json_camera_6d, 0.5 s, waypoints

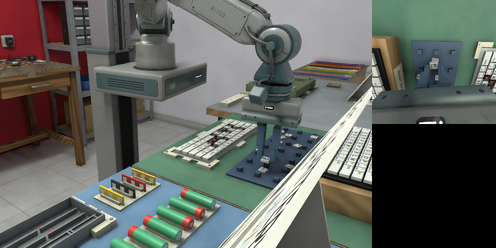R 170 62 659, -1 94 33, -88 -17 45, 16. Base. Camera 324, 1 -94 -33
{"arm": {"position": [0.170, 0.062, 0.659], "rotation": [-0.475, 0.290, -0.831, -0.880, -0.165, 0.445], "gripper": 0.016}, "base": [0.000, 0.000, 0.000]}

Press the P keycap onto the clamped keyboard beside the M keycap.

{"arm": {"position": [0.139, 0.048, 0.689], "rotation": [0.401, 0.309, -0.862, -0.916, 0.129, -0.380], "gripper": 0.015}, "base": [0.000, 0.000, 0.000]}
